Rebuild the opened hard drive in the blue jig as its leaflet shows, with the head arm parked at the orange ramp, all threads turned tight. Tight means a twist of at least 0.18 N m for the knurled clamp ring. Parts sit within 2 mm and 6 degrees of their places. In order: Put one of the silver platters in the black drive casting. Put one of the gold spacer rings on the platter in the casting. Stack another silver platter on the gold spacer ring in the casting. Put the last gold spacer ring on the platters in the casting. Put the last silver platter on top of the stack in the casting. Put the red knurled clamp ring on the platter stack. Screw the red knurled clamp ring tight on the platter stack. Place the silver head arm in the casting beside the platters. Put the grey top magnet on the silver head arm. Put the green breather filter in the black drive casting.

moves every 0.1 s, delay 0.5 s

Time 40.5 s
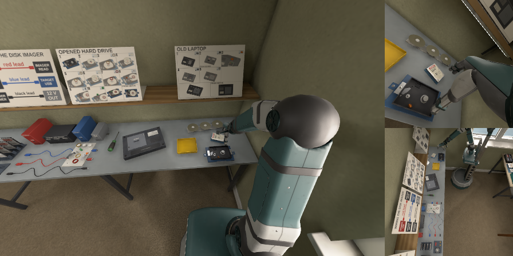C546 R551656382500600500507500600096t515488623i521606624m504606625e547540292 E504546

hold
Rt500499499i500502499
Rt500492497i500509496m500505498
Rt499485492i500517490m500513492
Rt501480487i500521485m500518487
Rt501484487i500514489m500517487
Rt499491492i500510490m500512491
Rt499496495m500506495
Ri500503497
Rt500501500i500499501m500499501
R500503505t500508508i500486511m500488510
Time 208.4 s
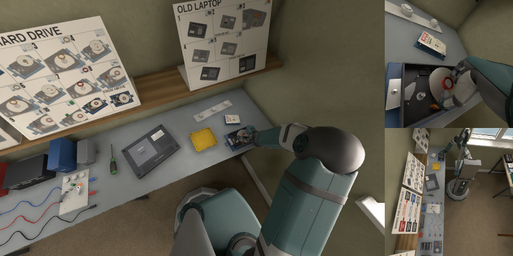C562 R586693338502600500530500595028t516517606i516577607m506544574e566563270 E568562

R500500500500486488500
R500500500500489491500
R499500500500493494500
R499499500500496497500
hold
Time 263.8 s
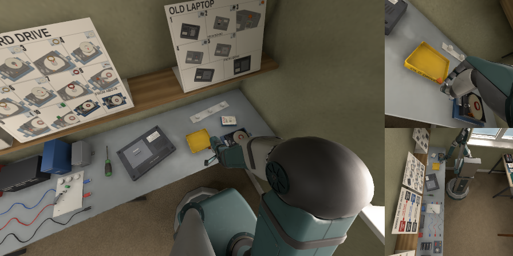C562 R529680313504600504484496599003t516534624i516558625m507545563e536545255 E568562

B527500500
B522500500
B518500500
B514500501
B511500500
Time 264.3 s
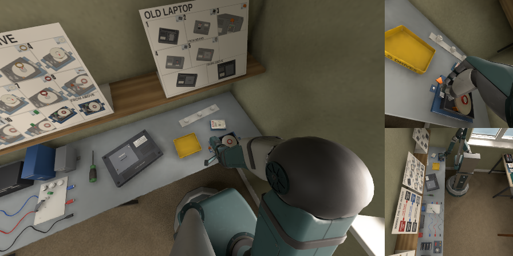C562 R529680313504600504484496599003t516534624i516558625m507545563e538545256 E568562

B506500500
hold
hold
hold
hold
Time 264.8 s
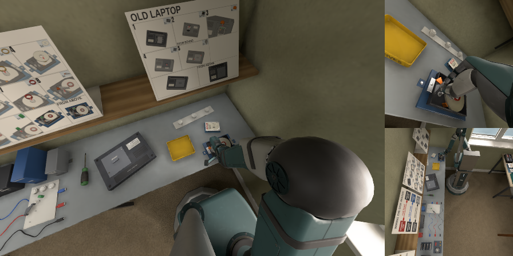C562 R529680312504600504484496599003t516534624i516558625m507545563e538545256 E568562

R501501500
R502503500
R505505500499501499500
R507507500
R508508500499501499500
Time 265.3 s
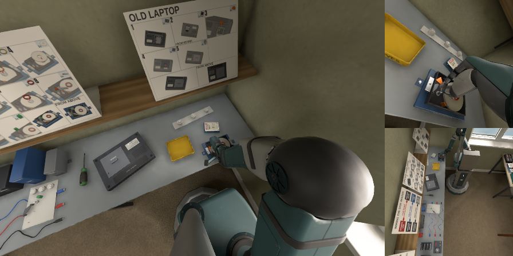C562 R529680313504600504484496599003t516534624i516558625m507545563e538545256 E568562

R507508501499501499500
R506506501
R504504500499500499500
hold
R501500500
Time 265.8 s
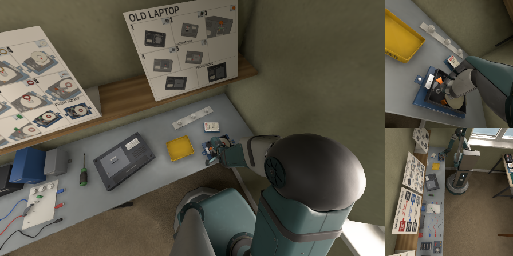C562 R532683313505600503485498599003t516534624i516558625m507545563e539546259 E568562

hold
hold
R500500500
hold
hold
R501500500t502514496
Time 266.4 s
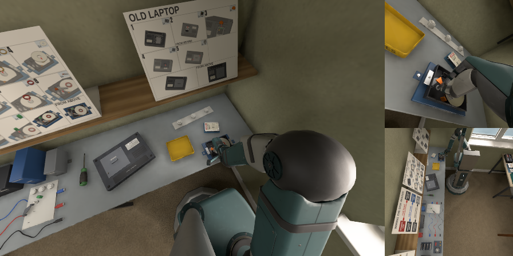C562 R534685313506600501485499599003t516534624i516558625m507545563e540548260 E568562

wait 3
R500501500
R499502500
R499502500
R500503499
R501503499
R501503500500499499500
R501502500
hold
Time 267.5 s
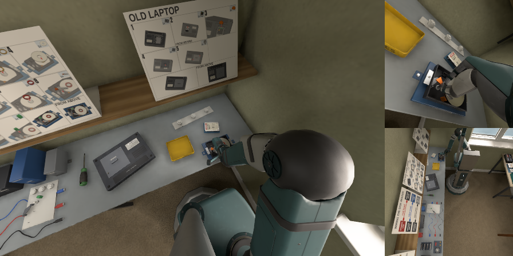C562 R533686313506600501485499599003t516534624i516559625m507545563e540548261 E568562

R500501500
hold
hold
hold
R500501500
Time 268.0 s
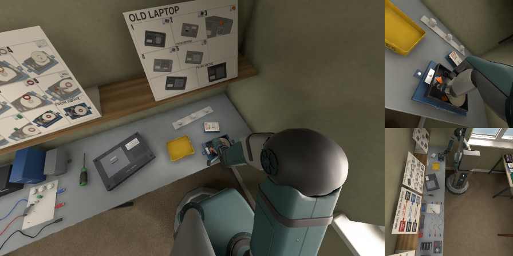C562 R534687313507600502484500599003t516534624i516559625m507545563e540549262 E568562

R500502499
R500504499
R500505499501501501500
R500505499
R500504499
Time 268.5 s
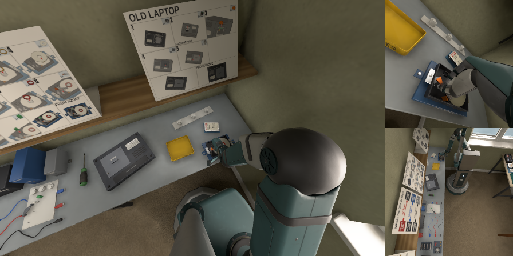C562 R534688313507600502484500599003t516534624i516559625m507545563e540550262 E568562

hold
hold
hold
Rt501507498i501494498
Rt500499500i500499500
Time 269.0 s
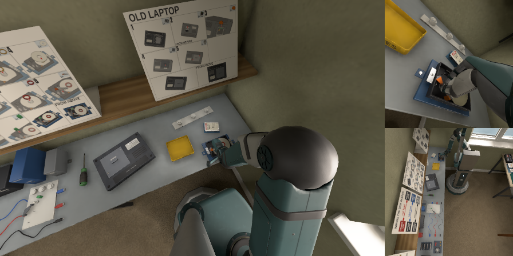C562 R534690313506600502485499599003t516535624i516559625m507545563e540551264 E568562

Rt500498500i500502500
Rt500496500i499504500
Rt500494500i499506500m500500502
Rm500498506
Rt500497500m500499504
Rm500499506
Rm499500505
Rm499500505
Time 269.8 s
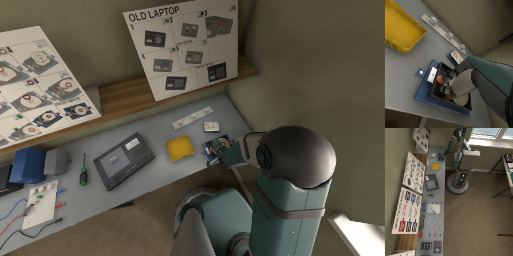C562 R534690312506600502485499599008t515531624i516563626m507545563e540551264 E568562

R500499500
R500497500m500500502
R500494500
R500491500
R500490500
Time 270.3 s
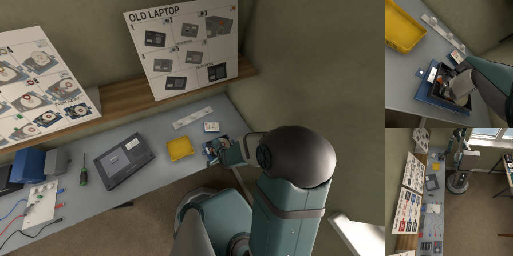C562 R534690312506600502485499599013t515527624i515567626m506543571e540551264 E568562

R500491500
R500494500
R500497500
hold
hold
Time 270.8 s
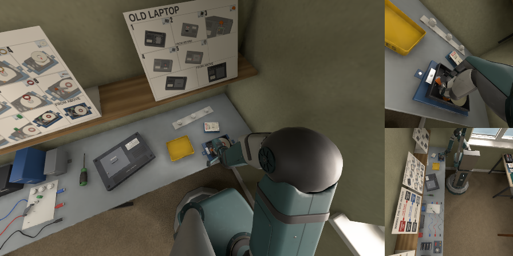C562 R534687312506600502485499599013t515527624i515567626m506543574e540549261 E568562

hold
R500503500
R499506499499501501500
R499509499
R500510500499500500500
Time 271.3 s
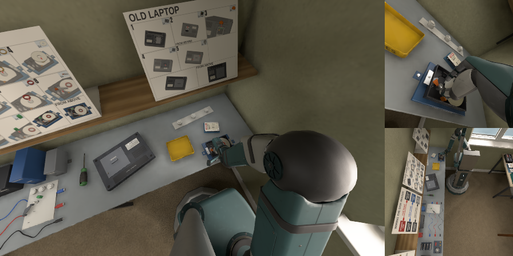C562 R534685313506600502485499599013t515527624i515567626m506543574e540548260 E568562

R500508500
R500506499
hold
hold
hold
Rt500505500i500493500
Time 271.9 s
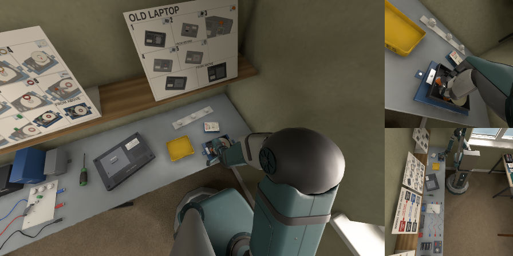C562 R533689312506600501486500599013t515527624i515567626m506543574e540551263 E568562

hold
Rt500505500i501492499
Rt500504500i501492499
R500500500t500504500i500498499
Rt500501500i500497499
Rt500503499i501495498m500500499
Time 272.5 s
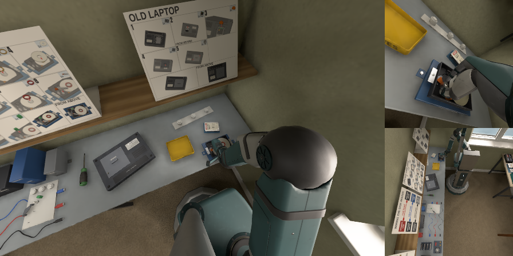C562 R533690312506600501486500599009t515530624i515564626m506543574e540551264 E568562

Rm500500497
R500500500500501501500
R501500500500503502500m500500497
R501500499500504503500
R501500499499505503500
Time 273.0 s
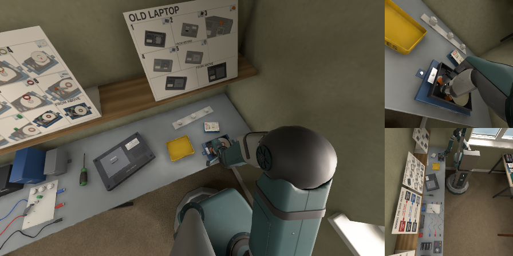C562 R533690312505600501486500599004t515533625i515560626m506544574e540551264 E568562

hold
R500499500500502501500
hold
hold
R500500499t500502499i500496499
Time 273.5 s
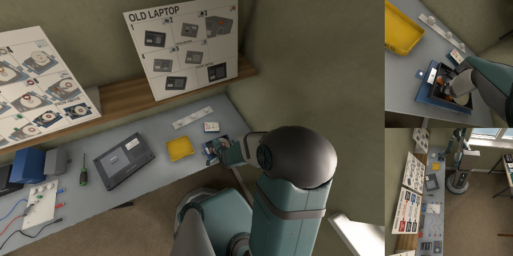C562 R533690312502600500491500600003t515533624i516560626m506544570e540551264 E568562

Rt500501500i500499500
Rt500499500i500501500
Rt500497500i500503500
Rt500494500i500505500
Ri499506499m500500502
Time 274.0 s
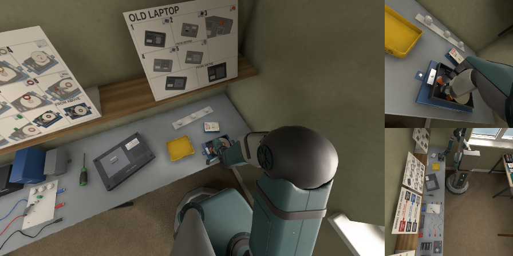C562 R533690312501600500493500600003t515533624i516560626m506544570e540551264 E568562

Ri499504500
Rm500500502
Rm500500502
R500498500i500499500m500500502
R500496500
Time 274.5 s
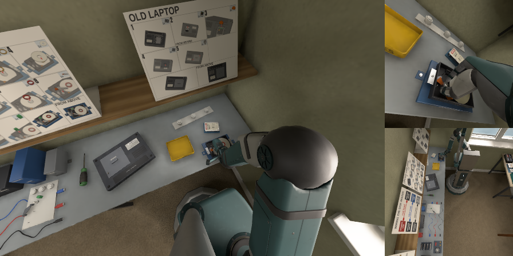C562 R533690312501600500493500600011t515528624i516565626m506544570e540551264 E568562

R500493500m500500501
R500490500
R500490500
R500492500
hold
hold
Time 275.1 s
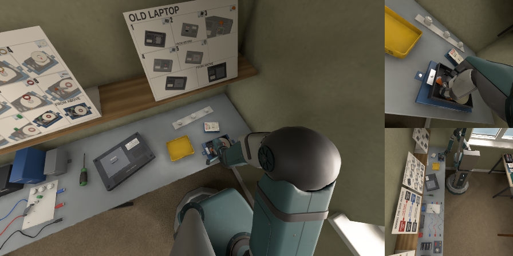C562 R533688312501600500493500600013t515527624i515566626m506544574e540550263 E568562

R500499500
hold
hold
R500502500500498499500
R500504500500496498500
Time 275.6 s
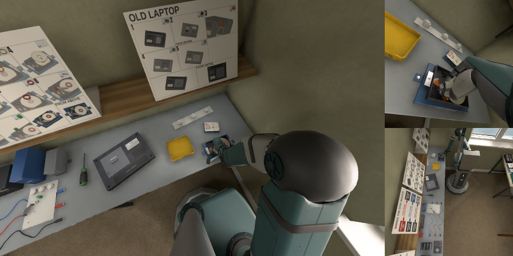C562 R533685312501600500493500600013t515527624i515566626m506543574e540548260 E568562

R499506500500495497500
R499507499501495497500
R500508499501496497500
R500508500
R500507500500499499500
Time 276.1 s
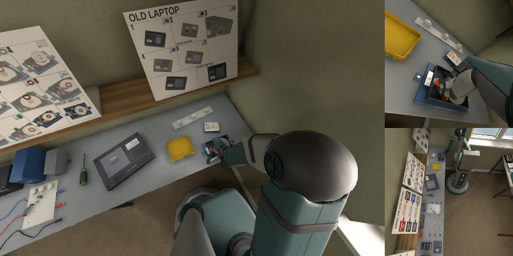C562 R533686312503600500490500600013t515527624i515566626m506543574e540548260 E568562

hold
R500501500500500500500
hold
hold
Rt501505500i501494500
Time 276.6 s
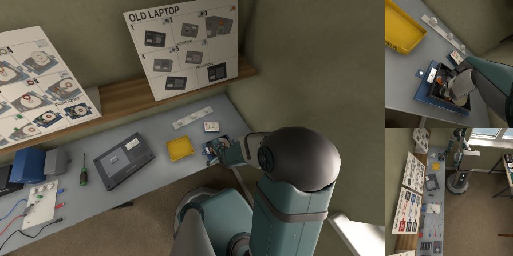C562 R533690312506600501485500599013t515527624i515566626m506543574e540551264 E568562

hold
Rt500505500i500493500
Rt500504500i500494500
Rt500504500i500498499
Rt500501500i501496499
Rt500504499i501492498m500500499
Rt501508498i502488497m500500497
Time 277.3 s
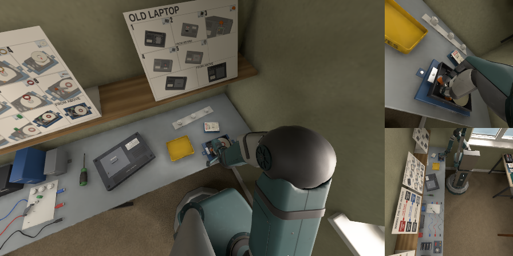C562 R533690312506600501485500599006t515531624i516561626m506543574e539551264 E568562

Rt501509497i502488496
Rm500500497
Rm500500497
Rm500500497
Rm500500497
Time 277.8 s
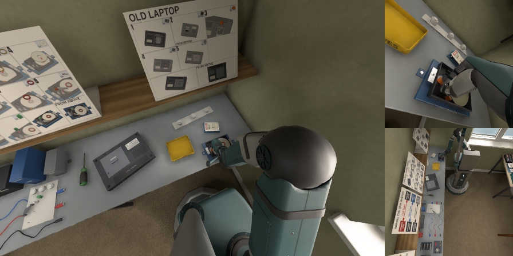C562 R533690312506600501485500599003t515533625i516559626m506544573e540551264 E568562

R500500499500501501500
R500500499500503502500m500500497
R500500499499505503500
R501500499499505504500m500500497
R501500499500504503500
hold
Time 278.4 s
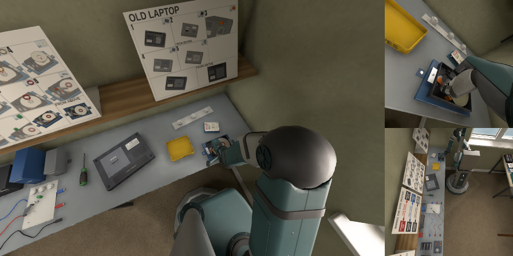C562 R533690312506600501485500599002t515534624i516559626m506544567e540551264 E568562

Rm500501498
hold
hold
R500500499500502501500
R501500499500503502500
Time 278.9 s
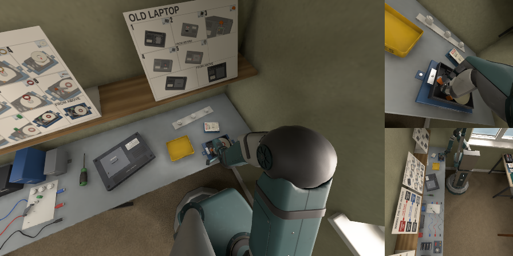C562 R533690312501600500492500600003t515534624i516559626m507544564e540551264 E568562

R501500499499504502500
R501500499499504502500
hold
R500500499
R500500499500500500500
hold
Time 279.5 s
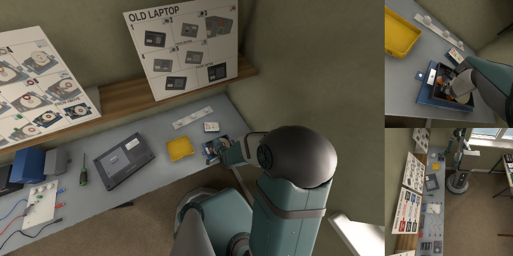C562 R533690312499600500495500600003t515534624i516559626m507545562e540551264 E568562

Rt502506498i501492497
Rt500502499i500497499
Rt500499500i500501500
Rt500497500i500503500
Rt500495500i500504500
Rt500493500i499507499m500499505
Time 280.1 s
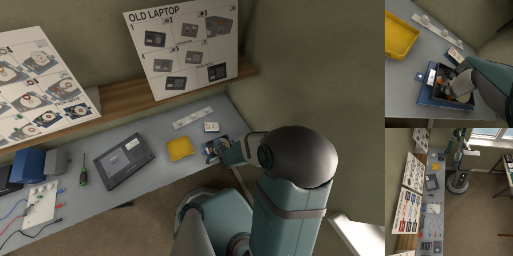C562 R533690312498600500497500600003t515534624i516559626m507545562e540551264 E568562

Rt500496500i499505499m500499504
Ri500502500m500499508
Rm500500505
R500498500i500499500m500501504
R500496500m500500502
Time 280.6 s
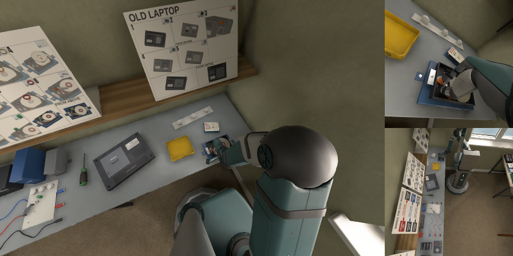C562 R533690312498600500497500600011t515529624i516564626m507545564e540551264 E568562

R500492500m499500502
R500490500m499500502
R500490500m500500502
R500492500
R500495500
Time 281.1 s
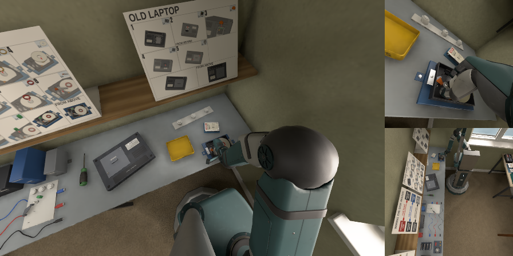C562 R533689312498600500497500600013t514527624i515566625m507544572e540551264 E568562

hold
hold
hold
R507499505500502500500t501487500i500513500
R515498511500503500500t501478500i500522500
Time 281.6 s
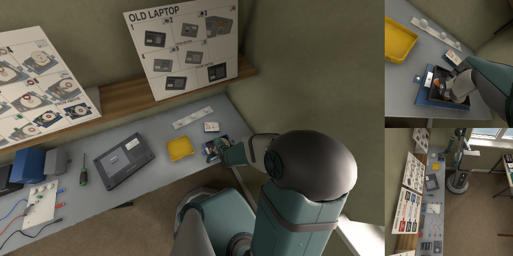C562 R533685312498600500497500600013t514527624i515566625m506544574e540548260 E568562

R526496520501505499500
R534494527501507499500t500489500
R540494530500507499500
R542494531500507498500
R543496532500506498500
R543498532501506498500
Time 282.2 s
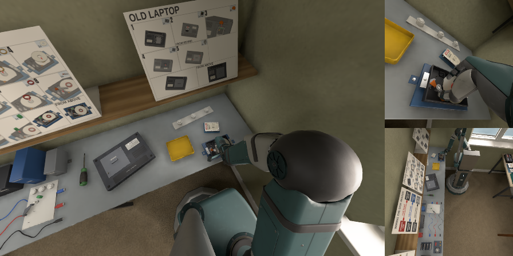C562 R537684316498600500501500600037t515512624i515583626m506544574e543548260 E568562

R543501532501506498500
R544502532501505498500
R543503531500505498500
R540504529500504498500
R531503523501503499500
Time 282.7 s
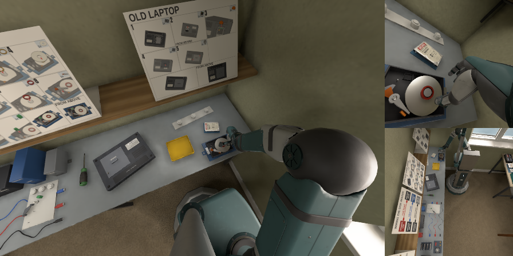C562 R558682332501600500513500599046t515505624i515588625m506544574e553552264 E568562

R521502515501502499500
R511500507
hold
R501500499
hold
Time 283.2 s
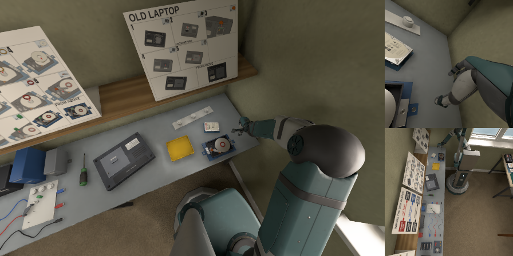C562 R579683349503600500522500598046t515505624i515588625m506544574e561560270 E568562

hold
hold
hold
B497500500
B492500500
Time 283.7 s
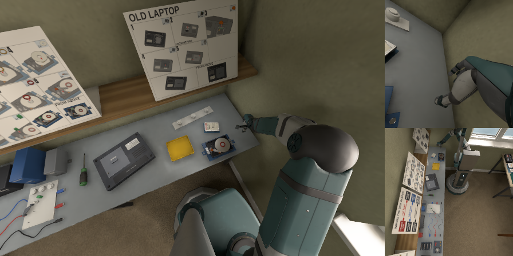C562 R583684352504600500523499597046t515505624i515588625m506544574e563562270 E568562

B488500500
B484500500
B480500500
B476500500
B473500500
B469500499
